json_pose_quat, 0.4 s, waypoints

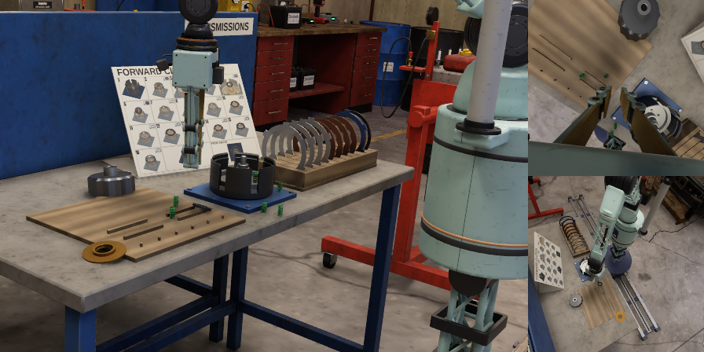R 548 420 114, -1 -2 -100, 50 -86 1, 24. Camera -522 1673 535, 55 -79 -27, -81 -59 8
{"arm": {"position": [0.548, 0.420, 0.114], "rotation": [0.009, 0.966, 0.260, -0.006], "gripper": 0.024}}

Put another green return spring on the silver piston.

{"arm": {"position": [0.560, 0.466, 0.074], "rotation": [0.000, 0.966, 0.260, -0.001]}}
